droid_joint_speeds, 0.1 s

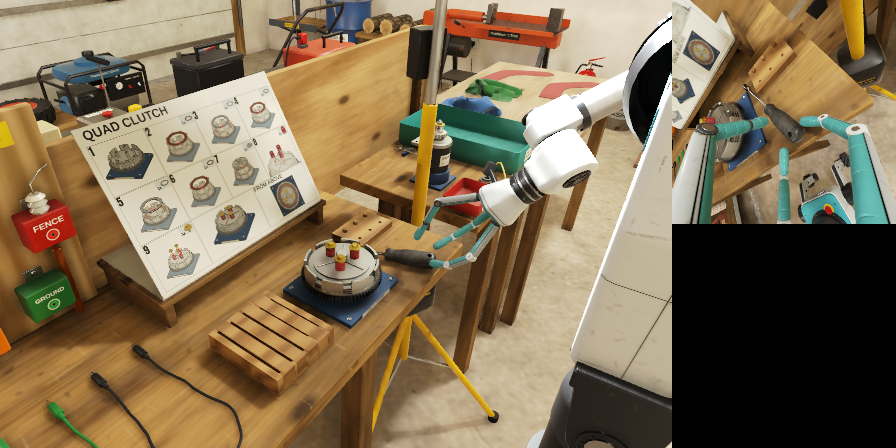R joints 77 105 -117 136 -156 24 49, 342 -328 35, 64 21 -73, -70 -23 -68, 55, tips 0 -34 200, 29 17 199, -29 17 200. Torso joints 435. Base. Camera 59 414 591, 48 -69 -54, -82 -57 0

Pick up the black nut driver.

[0.13, -0.12, -0.16, -0.04, -0.16, 0.06, 0.17, 0.69, 0.000, 0.000, 0.000, 0.000, 0.000, 0.000, 0.000, 0.000, 0.000, 0.000, 0.000, 0.000, 0.00]
